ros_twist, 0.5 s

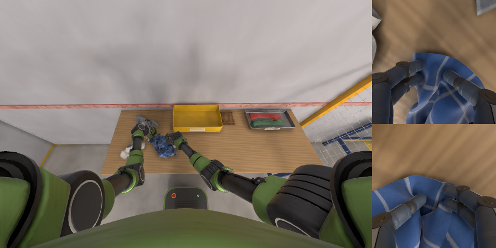R 496 112 17, -1 -1 -100, -71 -71 2, 25, tips 0 -20 144, 12 21 146, -12 22 145. L 548 268 16, -1 1 -100, 59 -81 -2, 30, tips 0 23 144, 12 -24 146, -12 -24 146. Base. Head 0 58. Camera 100 1 978, 53 0 -85, 0 -100 0

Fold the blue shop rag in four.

right_twist: {linear: {x: 0.004, y: 0.005, z: -0.001}, angular: {x: 0.00, y: 0.00, z: 0.00}}
right_gripper: {position: 0.000}
right_thumb: {thumb_x: 0.000, thumb_y: 0.031, thumb_z: -0.010}
right_index: {index_x: 0.000, index_y: -0.029, index_z: -0.008}
right_middle: {middle_x: 0.000, middle_y: -0.029, middle_z: -0.008}
left_twist: {linear: {x: 0.004, y: -0.003, z: -0.001}, angular: {x: 0.00, y: 0.00, z: 0.00}}
left_gripper: {position: 0.000}
left_thumb: {thumb_x: 0.000, thumb_y: -0.019, thumb_z: -0.004}
left_index: {index_x: 0.000, index_y: 0.021, index_z: -0.004}
left_middle: {middle_x: 0.000, middle_y: 0.021, middle_z: -0.004}
cmd_vel: {linear: {x: 0.000, y: 0.000}, angular: {z: 0.000}}
head: {pan: 0.00, tilt: 0.00}
